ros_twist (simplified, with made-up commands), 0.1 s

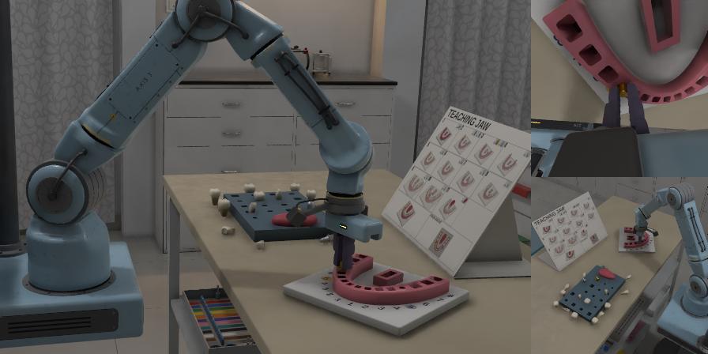R 515 -193 57, 0 0 -100, 35 -94 0, 10. Base. Camera 41 -1372 494, 26 94 -23, 96 -26 3

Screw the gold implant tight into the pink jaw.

twist: {linear: {x: 0.005, y: -0.007, z: -0.001}, angular: {x: 0.02, y: -0.04, z: -2.07}}
gripper: {position: 0.000}
cmd_vel: {linear: {x: 0.000, y: 0.000}, angular: {z: 0.00}}
